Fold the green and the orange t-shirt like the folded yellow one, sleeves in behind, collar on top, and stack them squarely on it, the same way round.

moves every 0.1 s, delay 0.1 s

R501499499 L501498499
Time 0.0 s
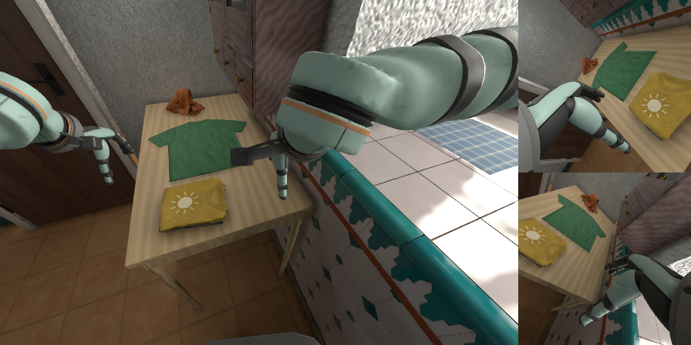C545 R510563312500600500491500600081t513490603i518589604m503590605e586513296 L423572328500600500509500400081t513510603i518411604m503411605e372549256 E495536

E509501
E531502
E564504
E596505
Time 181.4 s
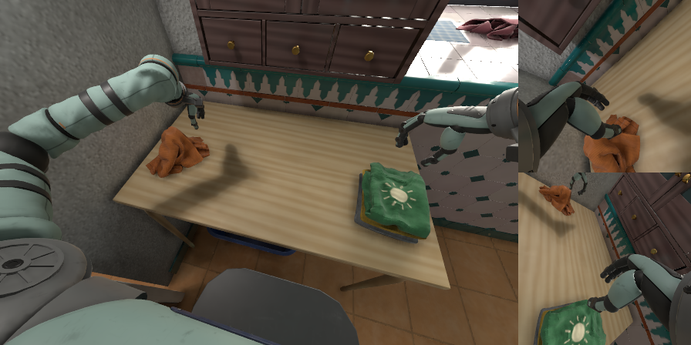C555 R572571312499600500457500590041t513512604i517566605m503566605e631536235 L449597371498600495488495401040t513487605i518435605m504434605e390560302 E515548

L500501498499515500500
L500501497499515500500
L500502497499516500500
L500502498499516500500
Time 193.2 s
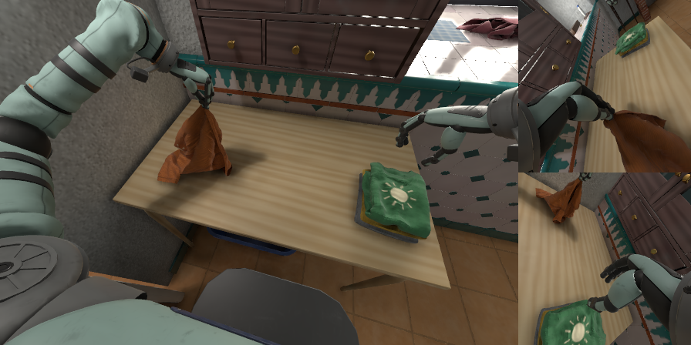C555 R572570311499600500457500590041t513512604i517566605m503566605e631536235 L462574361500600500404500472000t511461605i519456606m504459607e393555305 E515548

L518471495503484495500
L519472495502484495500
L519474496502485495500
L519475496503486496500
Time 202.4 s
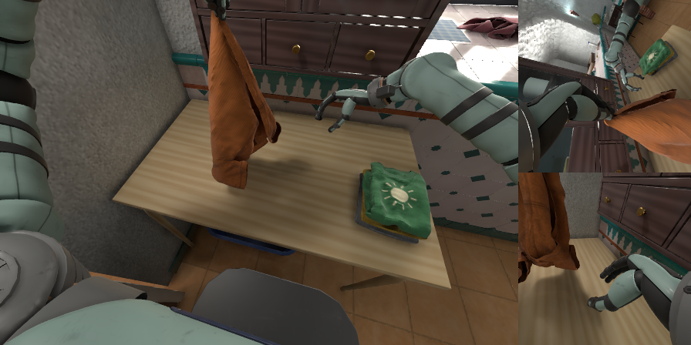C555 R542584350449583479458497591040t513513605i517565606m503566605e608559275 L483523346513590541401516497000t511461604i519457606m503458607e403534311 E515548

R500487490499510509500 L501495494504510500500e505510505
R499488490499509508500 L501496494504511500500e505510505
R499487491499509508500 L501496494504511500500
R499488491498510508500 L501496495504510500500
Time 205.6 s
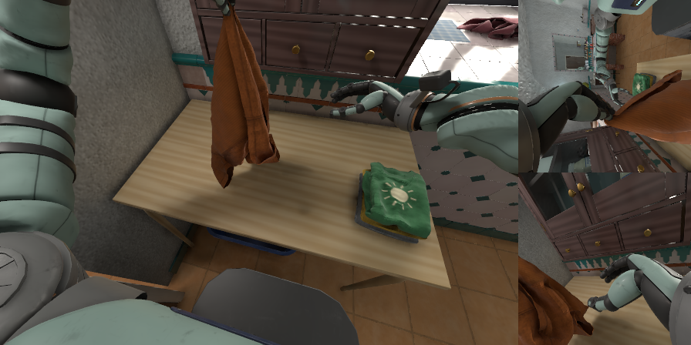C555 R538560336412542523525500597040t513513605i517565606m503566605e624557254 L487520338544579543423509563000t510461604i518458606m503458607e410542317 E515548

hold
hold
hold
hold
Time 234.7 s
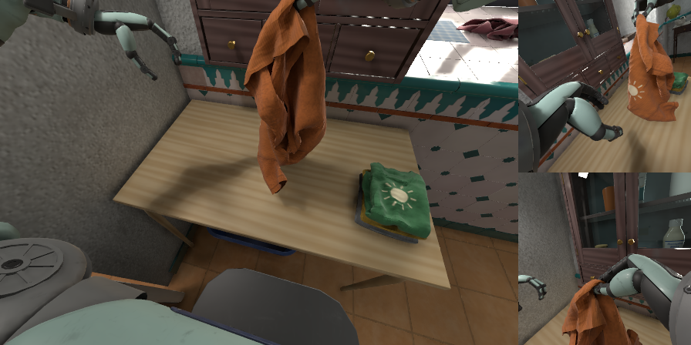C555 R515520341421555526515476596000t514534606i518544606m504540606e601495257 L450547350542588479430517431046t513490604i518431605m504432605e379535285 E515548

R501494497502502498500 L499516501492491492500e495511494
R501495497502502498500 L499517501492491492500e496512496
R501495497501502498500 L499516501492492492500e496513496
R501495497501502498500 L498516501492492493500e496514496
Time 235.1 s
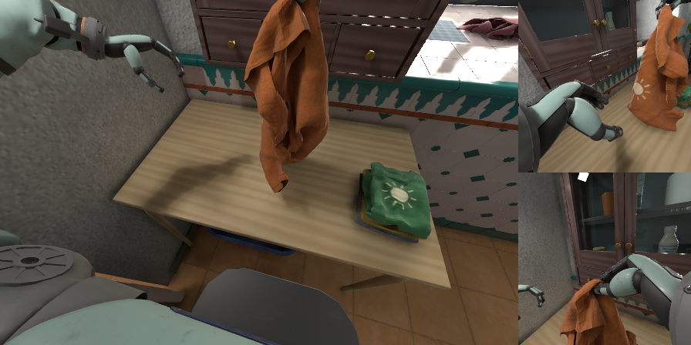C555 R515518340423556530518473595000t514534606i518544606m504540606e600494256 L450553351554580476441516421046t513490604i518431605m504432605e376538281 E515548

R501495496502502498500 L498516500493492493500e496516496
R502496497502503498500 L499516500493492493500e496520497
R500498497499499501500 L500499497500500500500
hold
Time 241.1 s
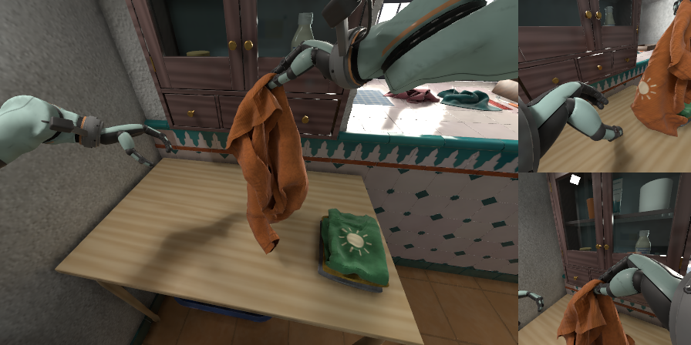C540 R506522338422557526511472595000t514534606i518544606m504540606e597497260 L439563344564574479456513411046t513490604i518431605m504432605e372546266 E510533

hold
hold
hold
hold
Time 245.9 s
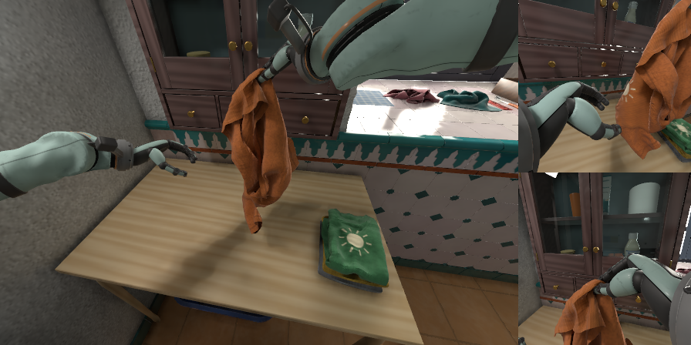C540 R502523350433560544532469590000t514534606i518544606m504539606e585495267 L456570342579560492484508402040t513487604i518434605m504434605e371546265 E510533

R497498509501507499500 L517505495497492496500
R497498509501507499500 L516505495497492496500
R497498509501507499500 L516504495497493496500
R497499508501506499500 L515504496497494496500
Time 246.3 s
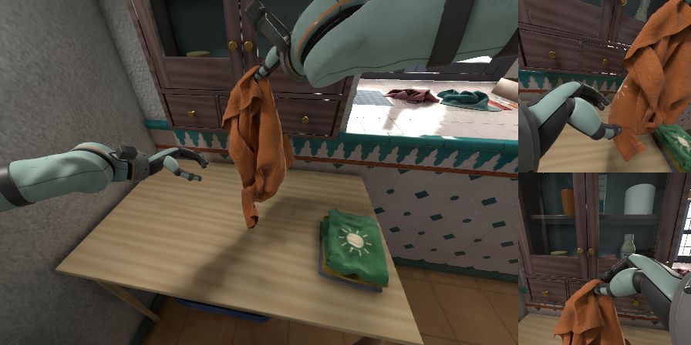C540 R500522355439560552540467586000t514534606i518544606m504539606e578495270 L463572340584554499496504400040t513487604i518434605m504434605e372543267 E510533

R497499507501505499500 L513503497497494496500
R498498506501505499500 L511502497498495497500
L507500498499497498500
R501498499
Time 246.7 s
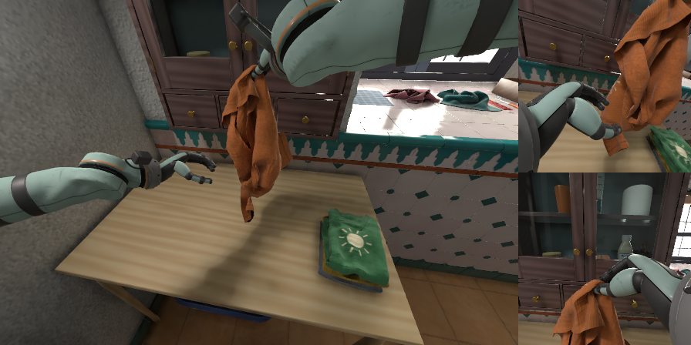C540 R499523359444561557546466582000t514534606i518544606m504539606e573494272 L469574339587550503504500400040t513487604i518434605m504434605e373549270 E510533

hold
hold
hold
hold
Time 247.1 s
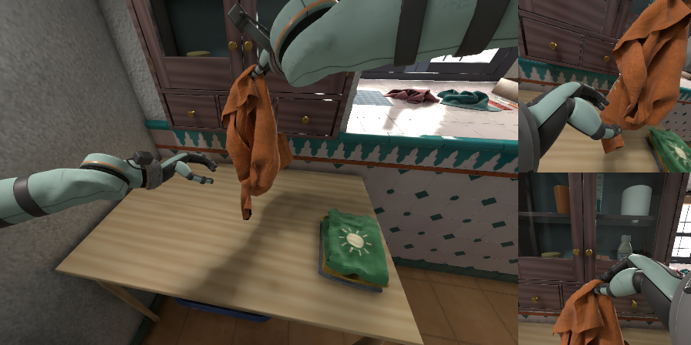C540 R499523359444560557546466582000t514534606i518544606m504539606e572494272 L469574340587550503504500400040t513487604i518434605m504434605e373550270 E510533

hold
hold
L502498498
hold
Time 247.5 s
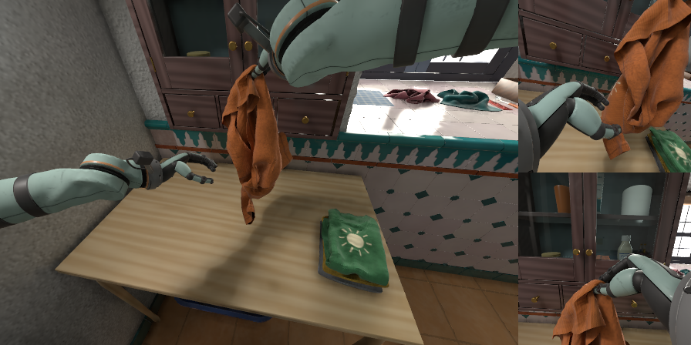C540 R499523359444561557546466582000t514534606i518544606m504539606e572495272 L469574340587550503504499400040t513487604i518434605m504434605e373550270 E510533

hold
hold
hold
hold
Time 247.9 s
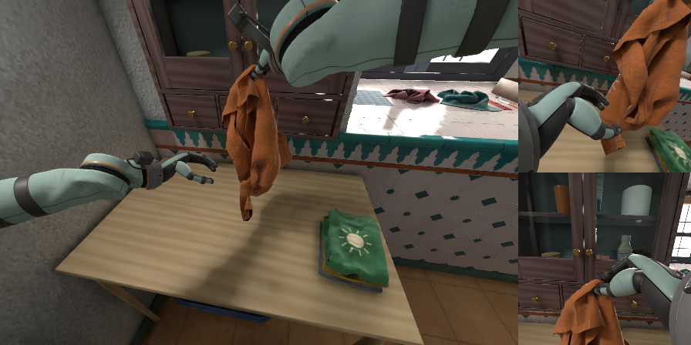C540 R499523359444560557546466582000t514534606i518544606m504539606e572495272 L469574340587550503504500400040t513487604i518434605m504434605e373550270 E510533

hold
hold
hold
hold
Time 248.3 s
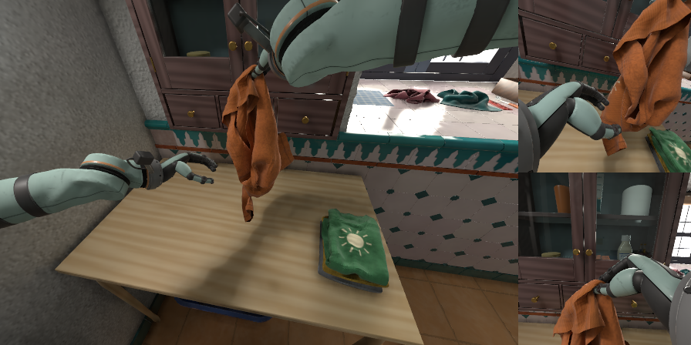C540 R499523359444560557546466582000t514534606i518544606m504539606e572495272 L469574340587550503504500400040t513487604i518434605m504434605e373550270 E510533

hold
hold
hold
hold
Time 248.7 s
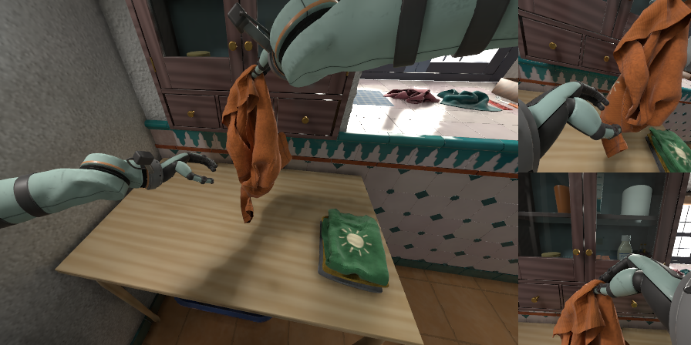C540 R499523359444560557546466582000t514534606i518544606m504539606e572495272 L469574340587550503504500400040t513487604i518434605m504434605e373550270 E510533

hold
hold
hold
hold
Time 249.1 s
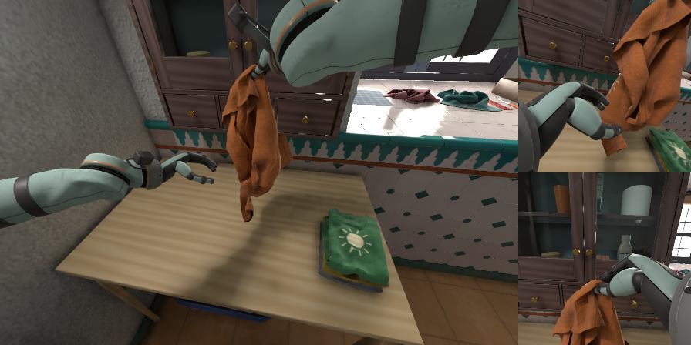C540 R499523359444560557546466582000t514534606i518544606m504539606e572495272 L469574340587550503504500400040t513487604i518434605m504434605e373550270 E510533

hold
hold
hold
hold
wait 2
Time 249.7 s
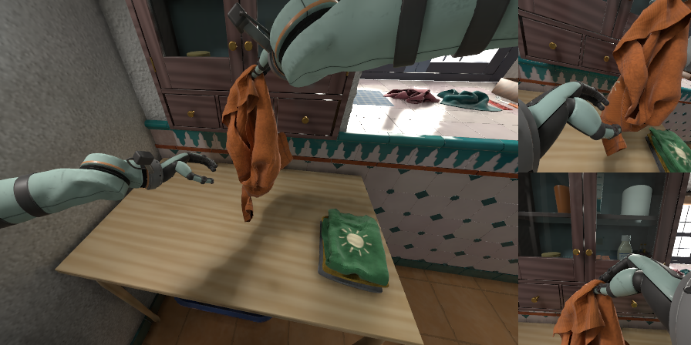C540 R499523359444560557546466582000t514534606i518544606m504539606e572495272 L469574340587550503504500400040t513487604i518434605m504434605e373550270 E510533

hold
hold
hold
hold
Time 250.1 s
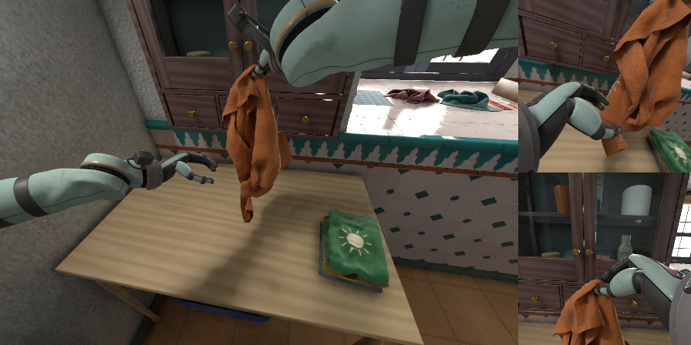C540 R499523359444560557546466582000t514534606i518544606m504539606e572495272 L469574340587550503504500400040t513487604i518434605m504434605e373550270 E510533

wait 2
L505501497500498500500
L509503497500496500500
L511504497500495500500e505518510
L512503497501495500500
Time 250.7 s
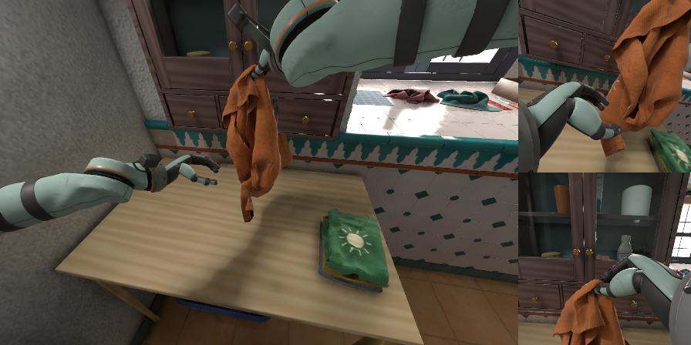C540 R499523359444560557546466582000t514534606i518544606m504539606e572495272 L471575339587550507508499400040t513487604i518434605m504434605e373554272 E510533

L514503498501494500500
L515504498500494500500
L516504498500494500500
L517504498500494500500
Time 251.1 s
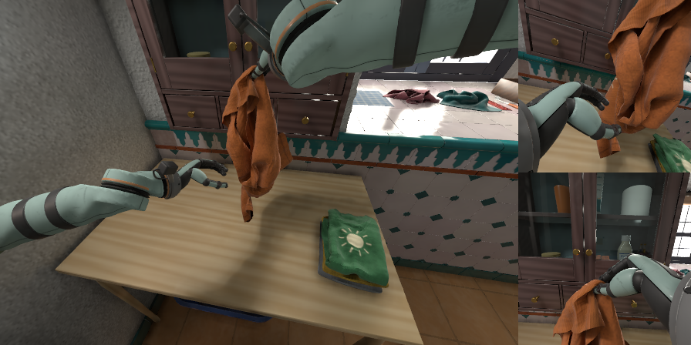C540 R499523359444561557546466582000t514534606i518544606m504539606e572495272 L477578339586549514517500401040t513487604i518434605m504434605e377564277 E510533

L517504500500496501500
L517503502
L516502502500499500500
L515502503
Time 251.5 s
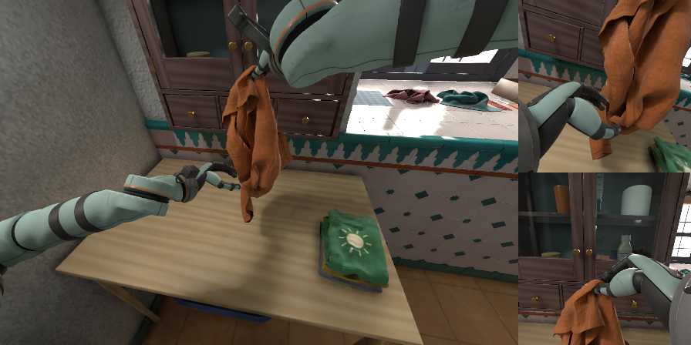C540 R499523359444560557546466582000t514534606i518544606m504539606e572495272 L484580340585550518521500402040t513487604i518434605m504434605e383572284 E510533

L513501503
L511501502
L507499500
hold
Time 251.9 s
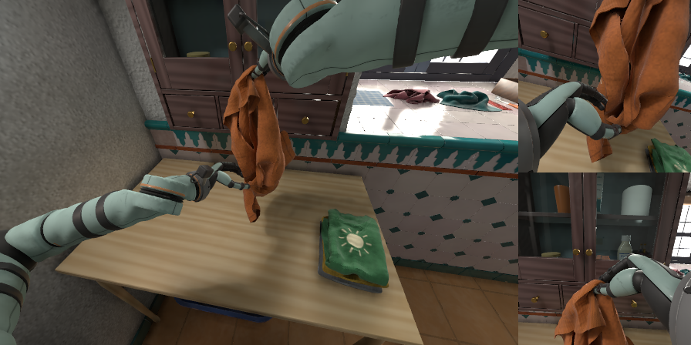C540 R498523359444561557546466582000t514534606i518544606m504539606e572495272 L489581342585550519522500402040t513487604i518434605m504434605e388577289 E510533

hold
hold
hold
hold
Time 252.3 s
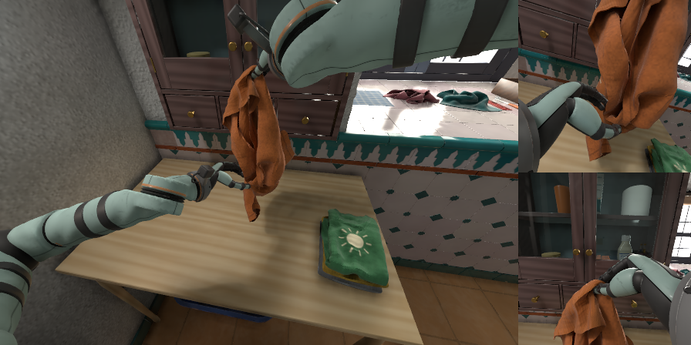C540 R498523359444560557546466582000t514534606i518544606m504539606e572495272 L489581342585550519522500402040t513487604i518434605m504434605e389577289 E510533

hold
hold
hold
hold
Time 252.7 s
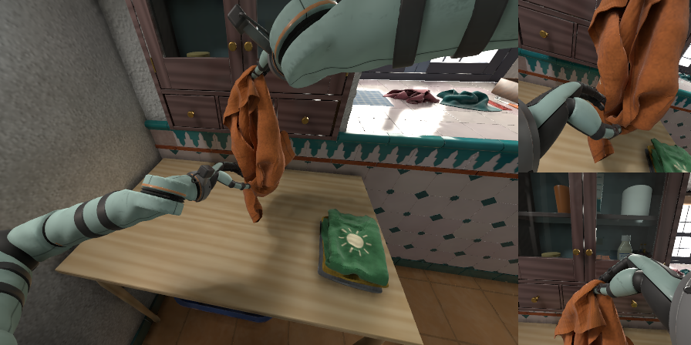C540 R498523359444560557546466582000t514534606i518544606m504539606e572495272 L489581342585550519522500402040t513487604i518434605m504434605e389577289 E510533

hold
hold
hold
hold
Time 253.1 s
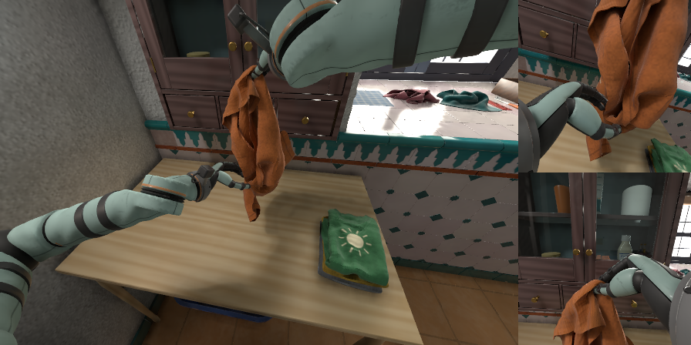C540 R498523359444560557546466582000t514534606i518544606m504539606e572495272 L489581342585550519522500402040t513487604i518434605m504434605e389577289 E510533

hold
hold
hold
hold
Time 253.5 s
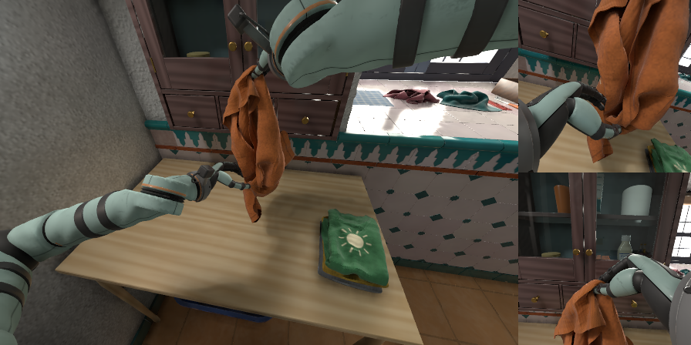C540 R498523359444560557546466582000t514534606i518544606m504539606e572495272 L489581342585550519522500402040t513487604i518434605m504434605e389577289 E510533

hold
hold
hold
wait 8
L504500499501501498500
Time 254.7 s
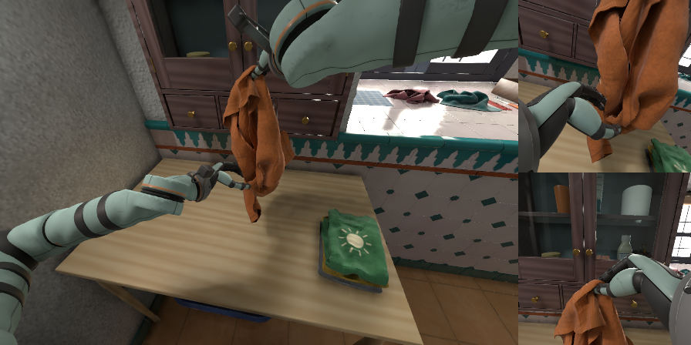C540 R498523359444560557546466582000t514534606i518544606m504539606e572495272 L489581342585550519522500402040t513487604i518434605m504434605e389577289 E510533

L506501499501502496500
L507501499501502496500
L507501499501501496500
L507501498501501495500
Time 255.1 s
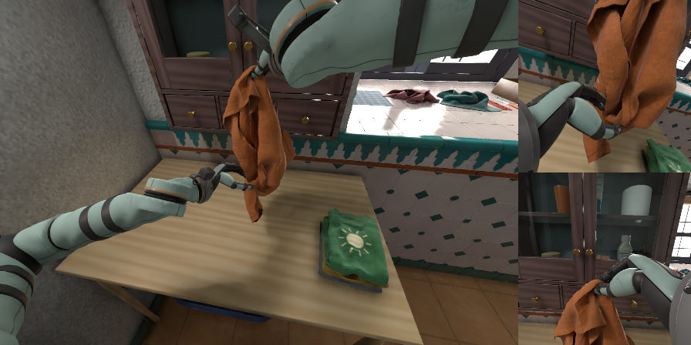C540 R498523359444561557546466582000t514534606i518544606m504539606e572495272 L491582342587546518520500402040t513487604i518434605m504434605e390580288 E510533

L506501498501501496500
L504500498501501498500
L502499499
L501498499
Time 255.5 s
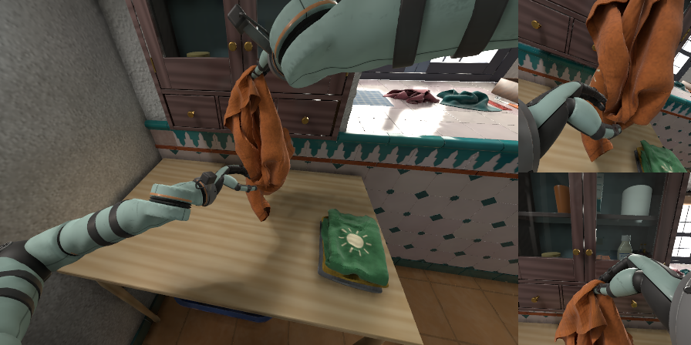C540 R498523359444561557546466582000t514534606i518544606m504539606e572495272 L493583342590541517518500402040t513487604i518434605m504434605e391584288 E510533

hold
hold
hold
hold
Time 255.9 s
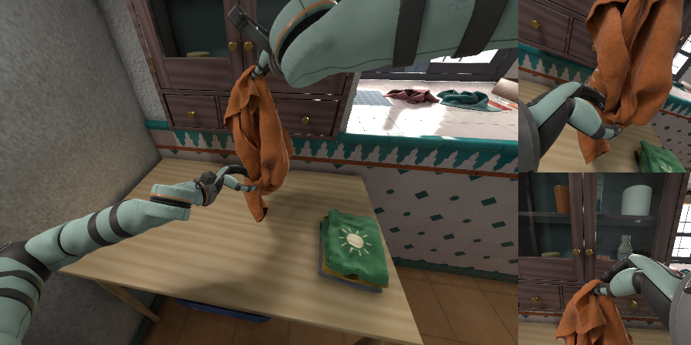C540 R498523359444560557546466582000t514534606i518544606m504539606e572495272 L493583342590541517518500402040t513487604i518434605m504434605e391584288 E510533

hold
hold
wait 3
L500498496500501498500
L500497493500501497500
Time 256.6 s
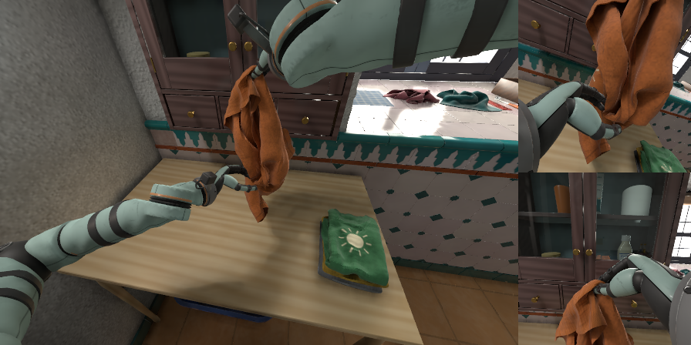C540 R498523359444560557546466582000t514534606i518544606m504539606e572495272 L493583342590541517518500402040t513487604i518434605m504434605e391584288 E510533

L500497492501501497500
L500498492501502497500
L500498492501502497500
L499497492500501497500
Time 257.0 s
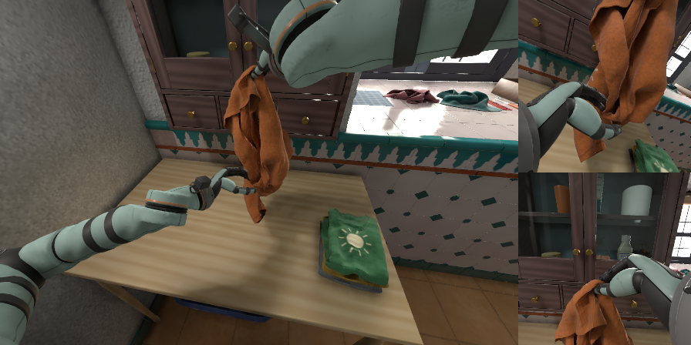C540 R498523359444560557546466582000t514534606i518544606m504539606e572495272 L493582339592536515516500401040t513487604i518434605m504434605e390586285 E510533

hold
hold
hold
hold
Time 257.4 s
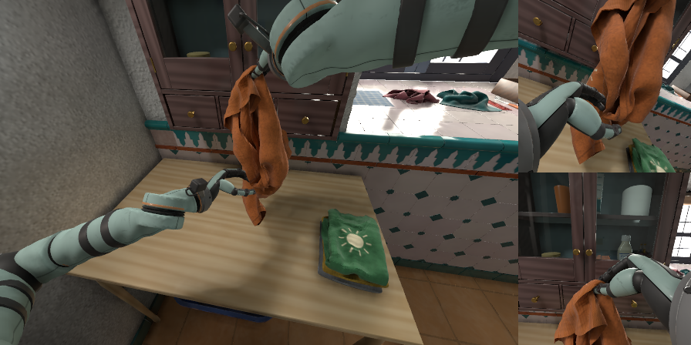C540 R498523359444560557546466582000t514534606i518544606m504539606e572495272 L493582337593534514515499401040t513487604i518434605m504434605e389587283 E510533

hold
hold
hold
hold
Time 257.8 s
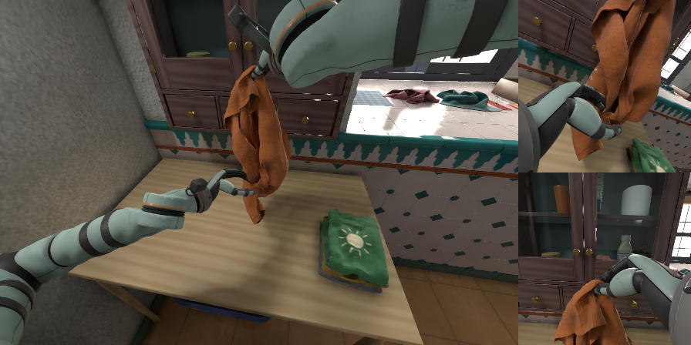C540 R498523359444560557546466582000t514534606i518544606m504539606e572495272 L493582337593534514515499401040t513487604i518434605m504434605e389587283 E510533

hold
hold
hold
hold
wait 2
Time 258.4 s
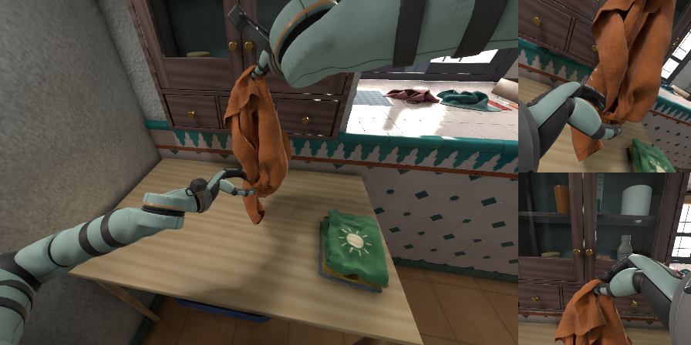C540 R498523359444560557546466582000t514534606i518544606m504539606e572495272 L493582337593534514515499401040t513487604i518434605m504434605e389587283 E510533

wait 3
L502498500501498500500t500495500i500504500m500505500
L503498502501494500500e508507506
Re497499499 L503498503500493500500i500504500
L503497503500493500500t500496500i500504500m500505500
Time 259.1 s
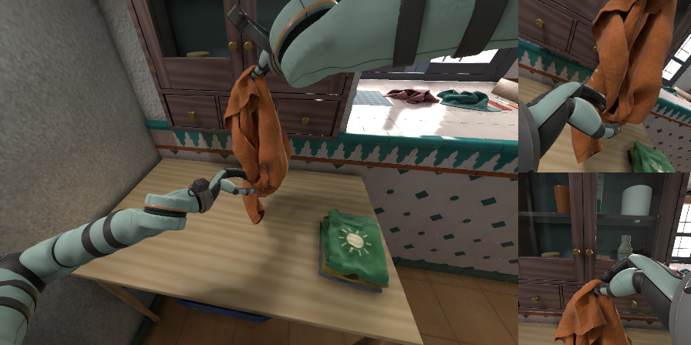C540 R498523359444561557546466582000t514534606i518544606m504539606e572495272 L493581338592534518519500402034t513484604i518437605m504438605e390588284 E510533

L503497503500493500500m500505500
L503498502500493500500t500497500i500504500m500505500
L502498503500492501500t500497500i500503500m500505500e515515504
L502498503500492500500t500497500i500503500m500505500
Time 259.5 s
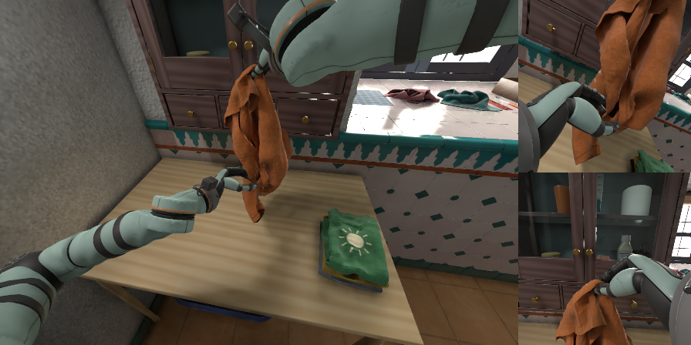C540 R498522359444560557546466582000t514534606i518544606m504539606e571494271 L494581340590534528529500404025t513480604i518441605m504443605e395592286 E510533

L502498503500493500500t499497500i500503500m500505500e517517501
L502498503500493500500t499497500i500503500m500505500
L502498503500493500500t500496500i500503500m500505500e519517500
L502498502501493500500t500496500i500503500m500505500
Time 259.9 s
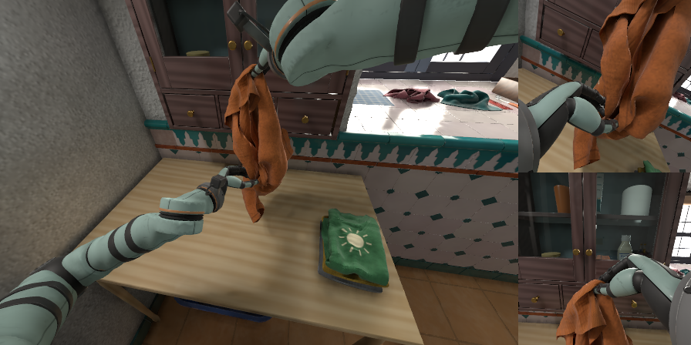C540 R498522359444560557546466582000t514534606i518544606m504539606e571494271 L494581342586534537540499408017t513477604i518445605m504449605e402598287 E510533

L502498502501492500500t500496500i500503500m500505500e520516499
L501498502500493500500t500496500i500503500m500505500e520515499
L501498501500496500500t500496500i500504500m500505500
Lt500496500m500505500
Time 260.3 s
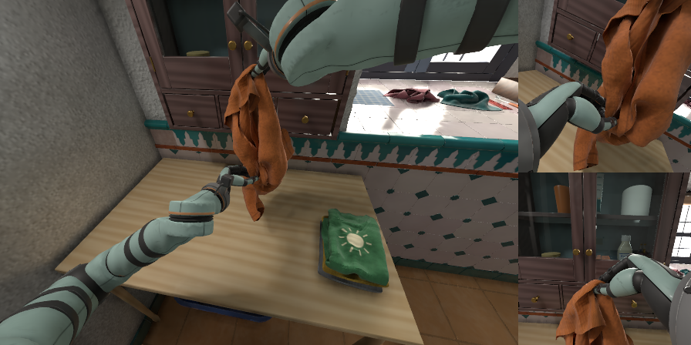C540 R498522359444561557546466582000t514534606i518544606m504539606e571494271 L494580344582534547550500413008t513473604i517448605m504455605e410605286 E510533

Lt500496500i500504500m500505500
Lt500496500i500504500m500505499
Lt500495500i500504500m500504499
Lt500494500i500504500
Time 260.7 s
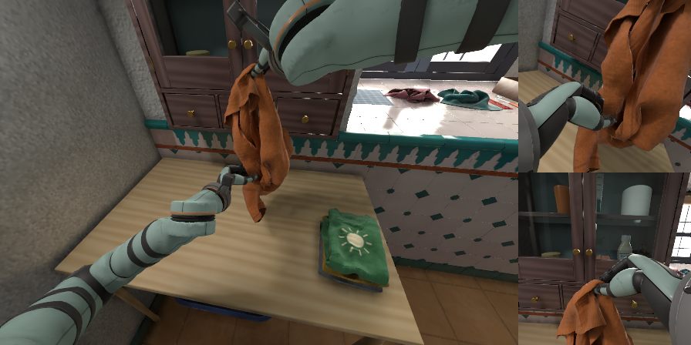C540 R498522359444560557546466582000t514534606i518544606m504539606e571494271 L494580345581534548551500414001t513469605i518453605m504459606e411606286 E510533

Lt500493500i500504500m500503499
Lt500492499i500505500
Lt500497499i500506499
Li500507498
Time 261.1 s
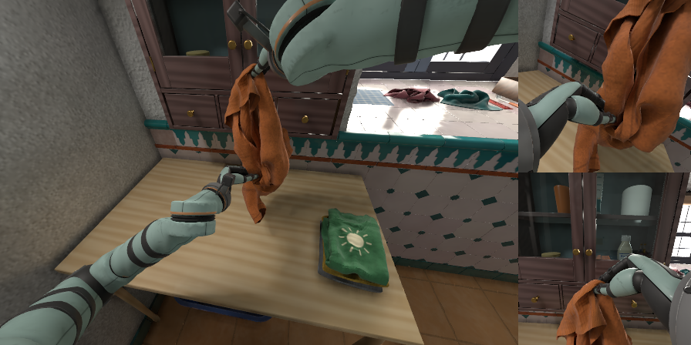C540 R498522359444560557546466582000t514534606i518544606m504539606e571494271 L494580345581534548551500414000t513467606i518455606m503459607e411606286 E510533

Lt500487496m500506497
Lt502474490i498513494m501509495
Lt504463482i497520489m502512492
Lt504463480i497522488m502512492
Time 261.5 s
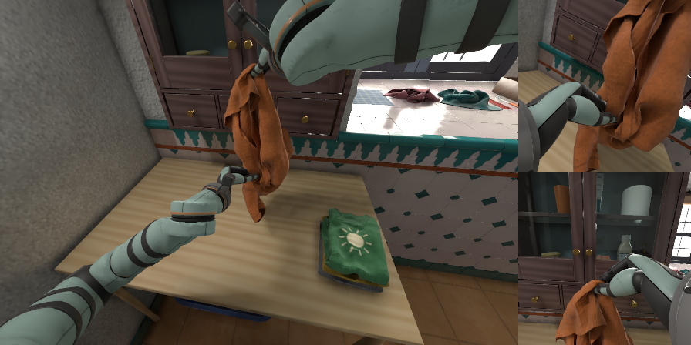C540 R498522359444560557546466582000t514534606i518544606m504539606e571494271 L494580345581534548551500414000t513467606i519456606m502461606e411606286 E510533

Lm502511493
hold
hold
hold
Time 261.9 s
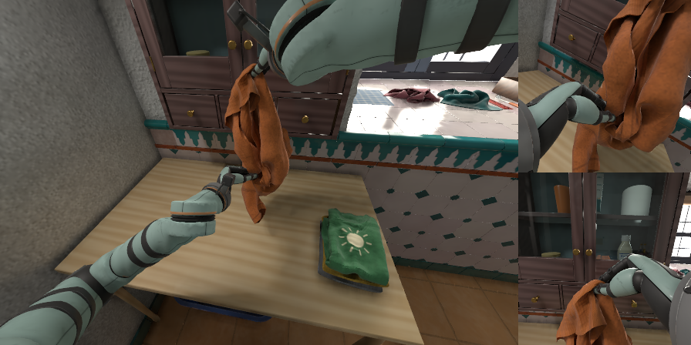C540 R498522359444560557546466582000t514534606i518544606m504539606e571494271 L494580345581534548551500414000t513466606i518455606m504462606e411606286 E510533

hold
hold
hold
hold
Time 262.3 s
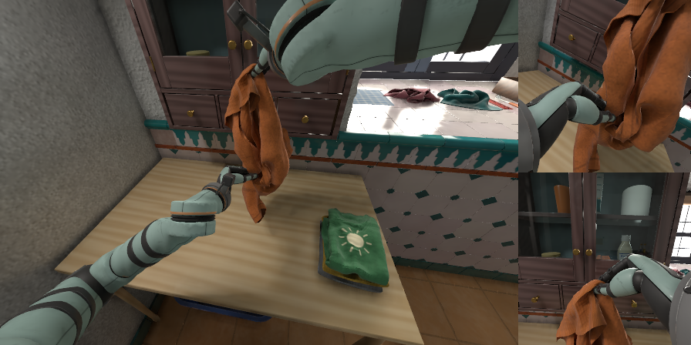C540 R498522359444560557546466582000t514534606i518544606m504539606e571494271 L494580345581534548551500414000t513466606i518455606m504462606e411606286 E510533

hold
hold
hold
hold
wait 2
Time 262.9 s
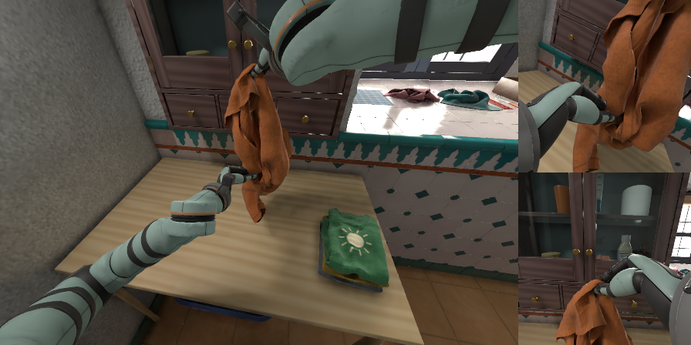C540 R498522359444560557546466582000t514534606i518544606m504539606e571494271 L494580345581534548551500414000t513466606i518455606m504462606e411606286 E510533

hold
hold
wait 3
R502498497500499500500 L494494501500502502500e497500497
R503499496499498500500 L486490503500504503500e492498495
